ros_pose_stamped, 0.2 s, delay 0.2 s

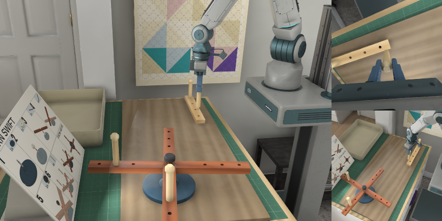R 411 -19 969, 0 0 -100, 27 96 0, 23. Base. Camera 734 1203 1418, -14 -91 -40, -99 14 1
pose: {position: {x: 0.4112, y: -0.0188, z: 0.9691}, orientation: {x: 0.138, y: 0.990, z: -0.001, w: 0.002}}
gripper: {position: 0.0233}
base: {forward: 0.0000, left: 0.0000, turn_left: 0.000}

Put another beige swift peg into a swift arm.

pose: {position: {x: 0.4204, y: 0.0803, z: 0.9803}, orientation: {x: 0.124, y: 0.992, z: -0.001, w: 0.004}}
gripper: {position: 0.0215}
